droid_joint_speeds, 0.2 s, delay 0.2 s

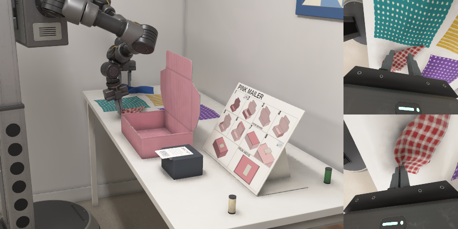R joints 67 19 -116 113 -66 -46 99, 378 -148 824, 23 0 -97, 97 -13 22, 2. L joints 85 -3 -113 85 -66 -3 76, 471 -9 917, 0 -2 -100, 98 -22 0, 35. Torso joints 856. Base. Camera -464 -1983 1412, 50 81 -29, 85 -52 1

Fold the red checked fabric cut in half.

[-0.08, -0.01, -0.03, 0.01, 0.03, -0.11, 0.00, 0.97, -0.01, -0.03, -0.01, -0.04, 0.00, -0.01, 0.00, 0.68, 0.000, 0.000, 0.000, 0.00]
